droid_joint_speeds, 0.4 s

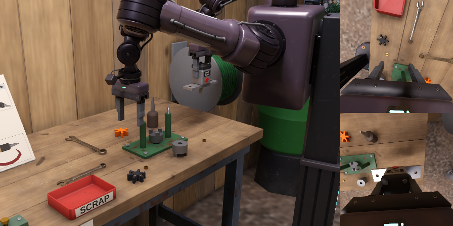R joints 138 48 -123 130 -74 26 2, 375 -192 227, 0 0 -100, -27 -96 0, 56. L joints 121 47 -122 115 -74 15 54, 440 217 161, 0 1 -100, 99 -17 0, 68. Torso joints 753. Base. Camera -168 1164 578, 42 -84 -33, -89 -45 1

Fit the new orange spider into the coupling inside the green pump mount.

[0.00, 0.01, 0.00, 0.01, 0.00, 0.00, 0.00, 0.58, -0.29, -0.77, 0.21, -0.80, 0.03, 0.18, 0.34, 0.38, 0.000, 0.000, 0.000, 0.000]
